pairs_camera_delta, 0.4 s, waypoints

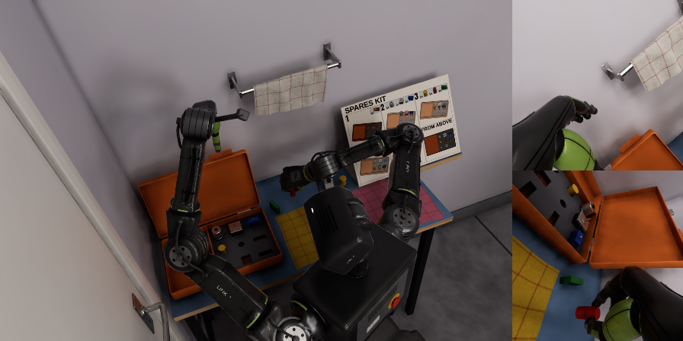R 124 65 1422, 7 28 96, -99 9 5, 7, tips 15 31 124, 16 60 125, 7 45 63, -10 42 56, -22 41 51. L -113 -112 1118, 10 43 90, 17 88 -44, 96, tips 15 12 123, 21 -106 124, 4 -106 125, -13 -107 122, -28 -104 102. Base. Camera 1152, -15 -70 -69

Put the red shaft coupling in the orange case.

R: position x=-107 y=+100 z=-77 rotation rx=+0.2 ry=+2.8 rz=+3.5 grip=-7 thumb thumb_x=+1 thumb_y=+10 thumb_z=-3 index index_x=+2 index_y=-10 index_z=-3 middle middle_x=+0 middle_y=-1 middle_z=+1 ring ring_x=+0 ring_y=+0 ring_z=+1 little little_x=+0 little_y=+0 little_z=+0 | L: position x=-1 y=+1 z=+0 | base forward=+0 left=+0 turn_left=+0.0
